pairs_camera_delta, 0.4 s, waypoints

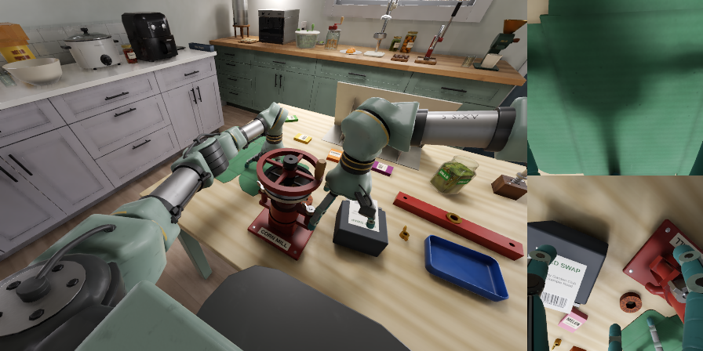R 185 90 493, 0 74 67, -88 -32 35, 142, tips 0 -82 147, 71 41 147, -71 41 147. L 38 -18 799, 0 74 67, -99 -10 11, 142, tips 0 109 127, 96 -54 129, -96 -55 128. Base. Head 28 42. Camera 1303, 0 -74 -68

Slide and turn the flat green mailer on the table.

R: position x=+11 y=-1 z=-8 | L: position x=+1 y=-13 z=-11 rotation rx=+0.8 ry=-1.3 rz=+0.2 thumb thumb_x=+0 thumb_y=+1 thumb_z=+0 index index_x=-4 index_y=-3 index_z=+1 middle middle_x=+3 middle_y=+0 middle_z=+2 | base forward=+0 left=+0 turn_left=+0.0
